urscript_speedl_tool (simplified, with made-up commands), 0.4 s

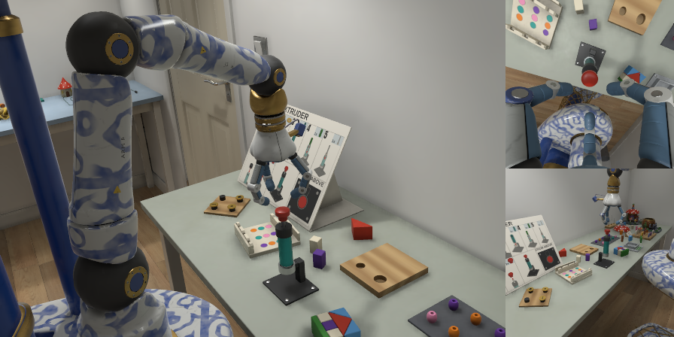R 8 451 887, 1 100 1, 31 0 -95, 56, tips 0 -35 137, 31 18 137, -31 18 137. Base. Camera 1494, -4 40 92, 100 9 0

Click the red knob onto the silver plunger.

speedl(in_tool([-0.096, 0.049, -0.099, -0.01, -0.01, 0.00]), a=5)
rq_move(156)
set_thumb([0.000, 0.000, 0.000])
set_index([0.000, 0.000, 0.000])
set_middle([0.000, 0.000, 0.000])
set_base([0.000, 0.000, 0.000])
